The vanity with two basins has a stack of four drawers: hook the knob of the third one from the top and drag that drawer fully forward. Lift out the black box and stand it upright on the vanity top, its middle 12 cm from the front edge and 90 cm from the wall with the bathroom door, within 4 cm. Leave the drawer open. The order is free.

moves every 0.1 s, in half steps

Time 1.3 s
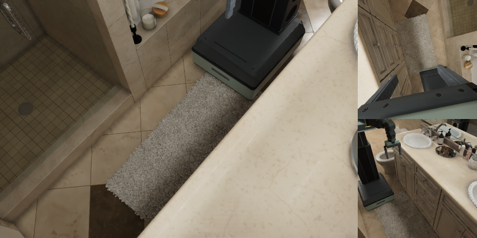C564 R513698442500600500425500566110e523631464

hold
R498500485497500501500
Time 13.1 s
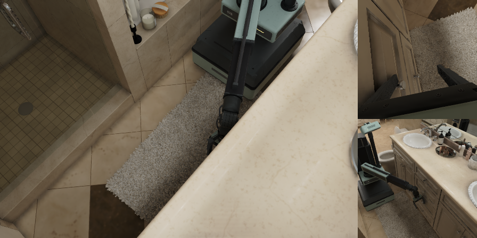C564 R523877377488593466425514565110e537814424

R501500503
hold
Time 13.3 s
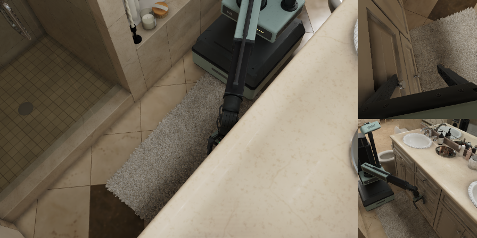C564 R523877377488593466425514565110e538814424

hold
R492500506
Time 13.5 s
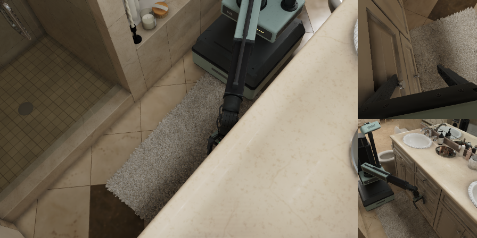C564 R523877377488593466425514565110e537814424

R483500516
R465500531
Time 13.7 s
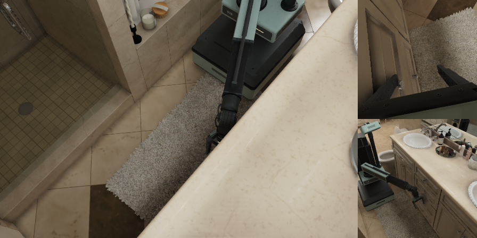C564 R521877379488593466425514565110e536814425

R448500547
R431500560
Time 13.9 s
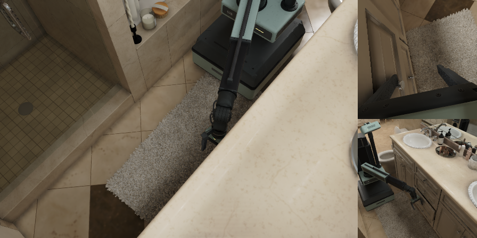C564 R515877384488593465425514565110e532814430

R420500569
R414500574
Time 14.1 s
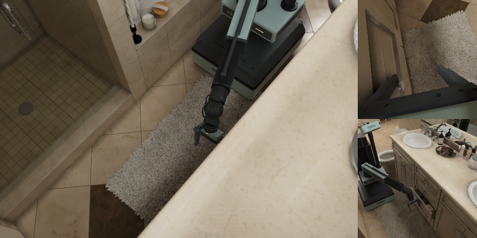C564 R506877391488593465425514565110e525814436

R416500574
R417500572
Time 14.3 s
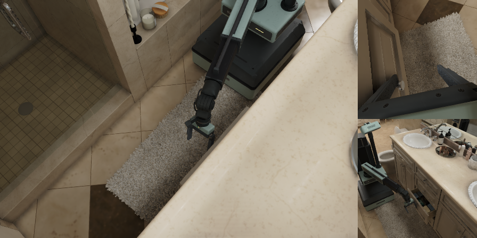C564 R500877397488593465425515565110e518814443

R417500572
R417500572
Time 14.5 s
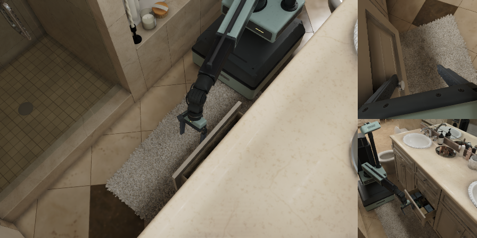C564 R489877406488593465425515564110e510814450

R417500572
R417500572
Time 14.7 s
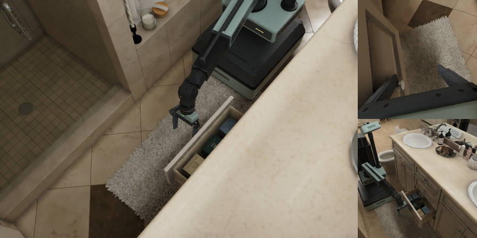C564 R483877412489593465425515565110e503814457

R417500570
R420500569
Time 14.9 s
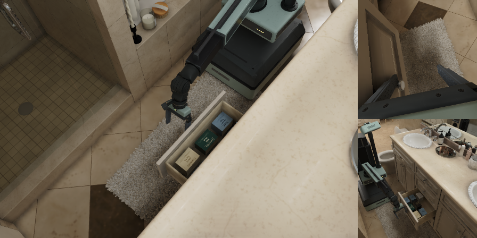C564 R472877421488593465425515564110e496814463

R423500564
R437500554
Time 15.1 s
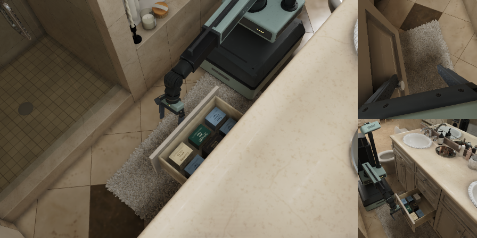C564 R466877426488593465425515564110e489814469

R454500540
R471500525
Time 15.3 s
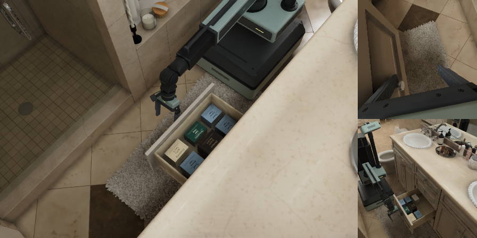C564 R460877431488593465425515565110e485814473

R480500517
R491500508
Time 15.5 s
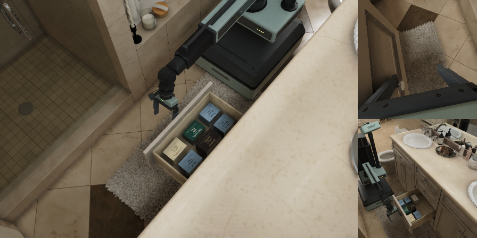C564 R459877432488593465425514565110e483814474

hold
R497500495
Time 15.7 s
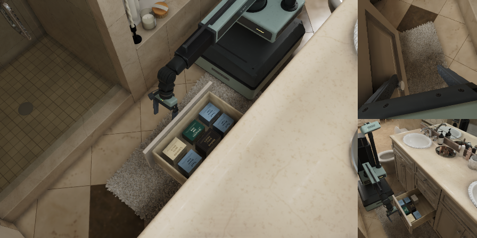C564 R459877433488593466425514565110e483814475

R492500491
R483500488
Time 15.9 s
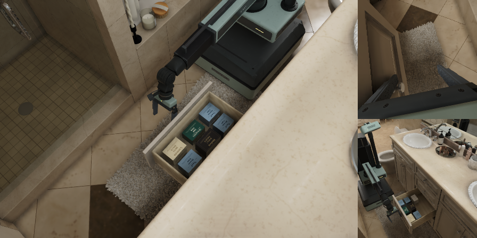C564 R458877432488593466425514565110e482814474

R476500488
R477500493
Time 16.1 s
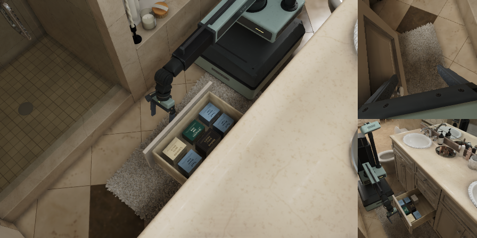C564 R455877431488593466425514565110e480814472

R482500498
R489498501
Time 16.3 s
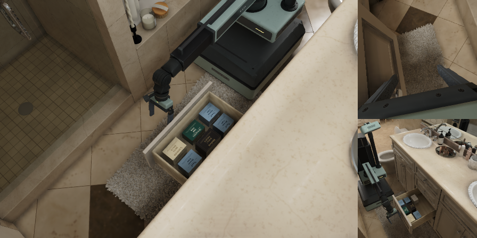C564 R453877430488593466425514565110e478814472

R496500501
hold
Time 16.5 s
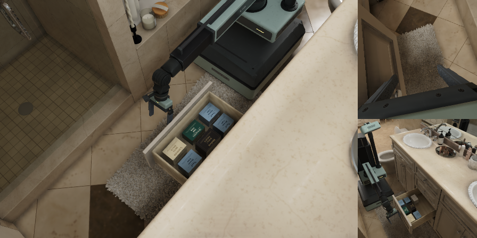C564 R453877430488593466425514565110e477814472

hold
R500496500
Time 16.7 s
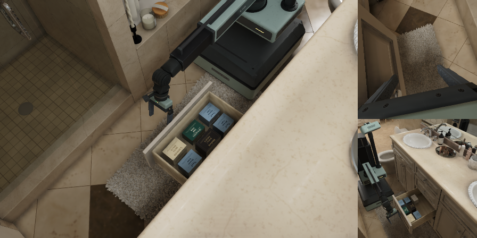C564 R453877430488593466425514565110e477814472

R500486500e499488502
R500472500e499474502
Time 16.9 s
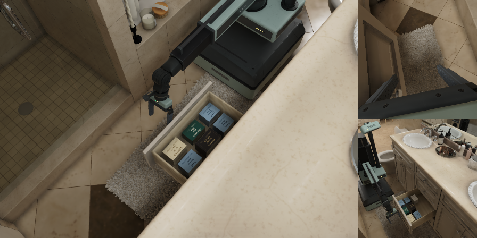C564 R453876430488593466425514565110e478813472

R500460500e499462502
R500448500e503456505
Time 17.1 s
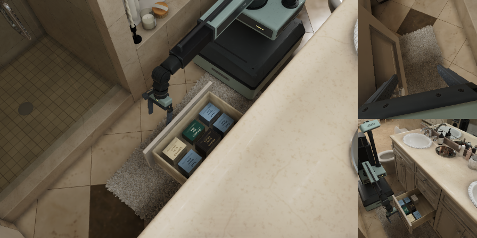C564 R453870430488593466425514565110e478809472

R500440500e505454512
R500440500e503454509
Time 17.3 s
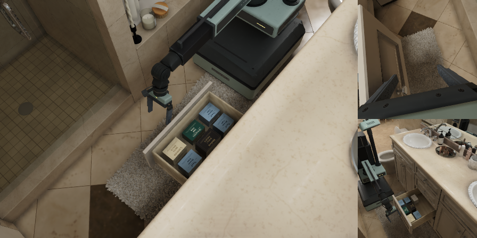C564 R453865430487593464425514564110e478804473

R500444500e501454504
R500444500e501454503
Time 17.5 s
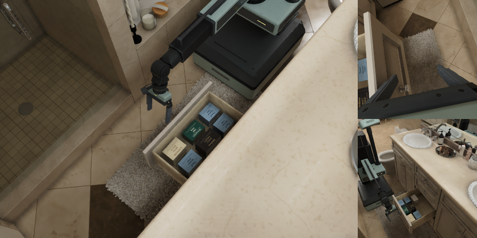C564 R453860430487593464425515564110e478799473

R500444500e501454503
R500444500e501454503
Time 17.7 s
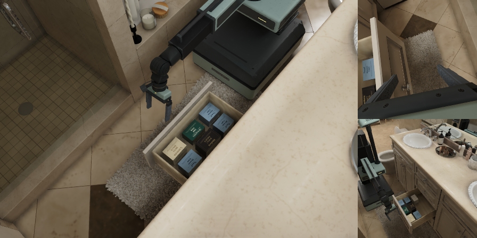C564 R453855430487593464425515564110e478794473

R500444500e501454503
R500444500e501454503
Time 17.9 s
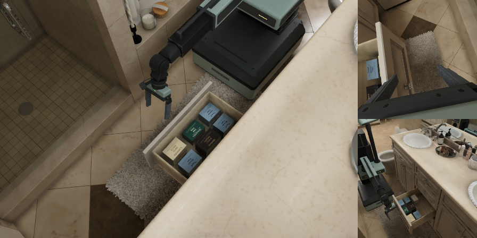C564 R453850430487593464425515564110e478789473

R500446500e500454500
R500452500e499454496
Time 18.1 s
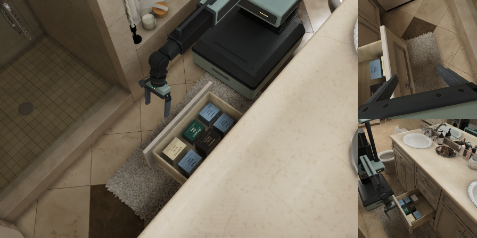C564 R453845430487593465425514564110e478784473

R500464500e498462493
R500482500
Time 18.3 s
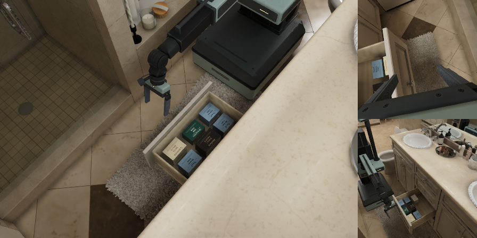C564 R453842430488593466425514565110e477780472

hold
hold
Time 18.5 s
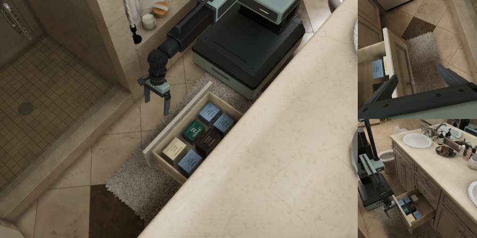C564 R453842430488593466425514565110e477779472

hold
hold
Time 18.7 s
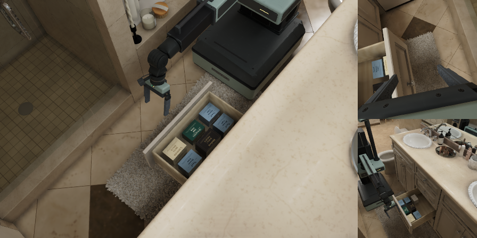C564 R453842430488593466425514565110e477779472

R518496491497500501470
R539494481496500505500
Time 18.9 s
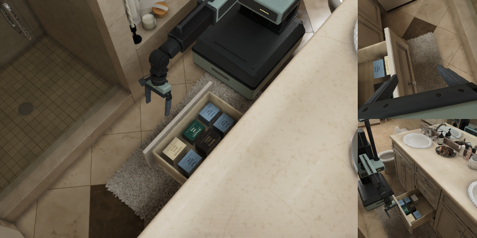C564 R455842429487593465425514564110e479779472

R565494468496500507500
R580492458495500509500
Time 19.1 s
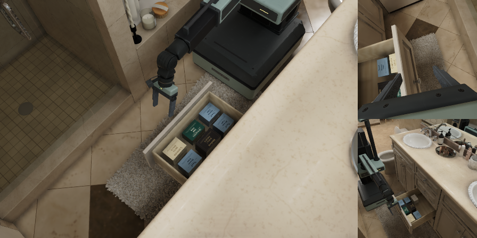C564 R460841427485592464425513564087e486779470

R588494454498500508500
R590496453500500506500
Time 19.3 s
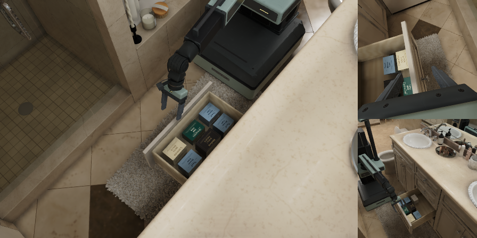C564 R472840420481591463424511564080e496779467

R592500453503500505500
R593502456506500502500
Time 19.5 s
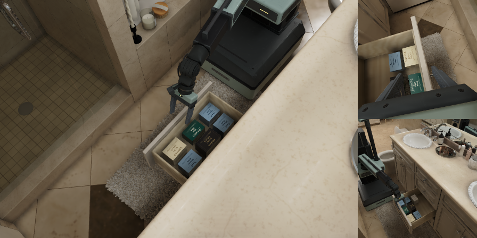C564 R481840416479591464424508565080e505779462

R593506456508500500500
R592506455510500501500
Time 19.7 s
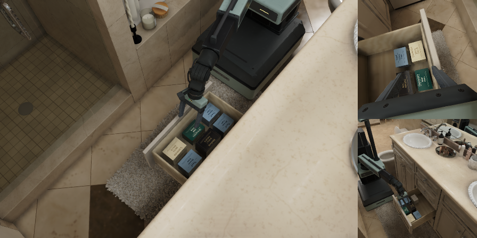C564 R491841411479592468424506565080e514779457

R592506455510500501500
R588504459510500501500
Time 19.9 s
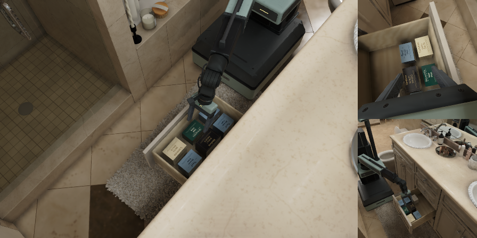C564 R501842406478593471424503565080e523779451

R574504464508500500500
R554502475
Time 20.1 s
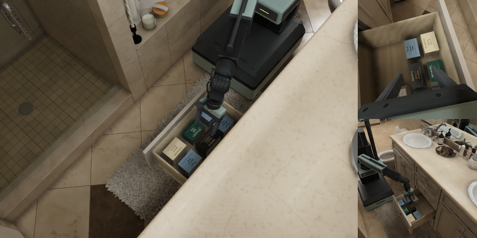C564 R507842403478594473424501566080e530779445

R529502488502500501500
hold
